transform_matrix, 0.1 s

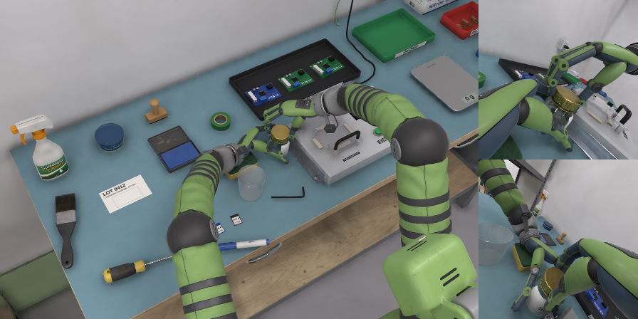R 689 -285 80, 21 20 -96, 71 65 29, 51, tips 14 5 148, 22 73 144, 5 70 143. L 669 -284 27, -43 -78 -46, -82 55 -16, 59, tips 16 -8 148, 22 -81 144, 6 -83 145. Camera -82 368 1248, 51 -34 -79, -53 -85 3
right matrix: -0.674 0.707 0.214 0.689 0.739 0.645 0.196 -0.285 0.000 0.290 -0.957 0.080; gripper: 0.051; thumb: 0.014 0.005 0.148; index: 0.022 0.073 0.144; middle: 0.005 0.070 0.143
left matrix: -0.377 -0.822 -0.427 0.669 -0.306 0.546 -0.780 -0.284 0.874 -0.164 -0.458 0.027; gripper: 0.059; thumb: 0.016 -0.008 0.148; index: 0.022 -0.081 0.144; middle: 0.006 -0.083 0.145

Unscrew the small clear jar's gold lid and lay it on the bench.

right matrix: -0.706 0.677 0.205 0.688 0.708 0.676 0.205 -0.284 0.001 0.290 -0.957 0.079; gripper: 0.036; thumb: 0.011 0.039 0.149; index: 0.021 0.043 0.132; middle: 0.006 0.056 0.138
left matrix: -0.376 -0.816 -0.440 0.671 -0.304 0.557 -0.773 -0.282 0.875 -0.157 -0.457 0.026; gripper: 0.044; thumb: 0.016 -0.048 0.146; index: 0.020 -0.051 0.137; middle: 0.006 -0.065 0.141
